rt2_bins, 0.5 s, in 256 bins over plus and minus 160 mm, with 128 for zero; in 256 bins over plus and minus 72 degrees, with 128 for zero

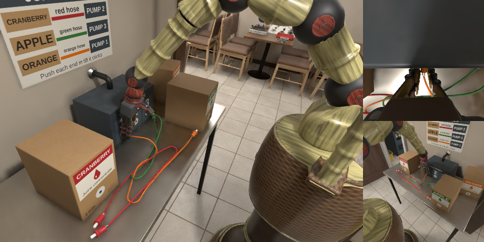R 669 334 71, 17 5 -98, 32 -95 0, 19. Base. Camera 36 769 686, 51 -64 -58, -74 -67 9

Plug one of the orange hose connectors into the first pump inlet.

0 135 130 129 128 128 128 255 128 128 128
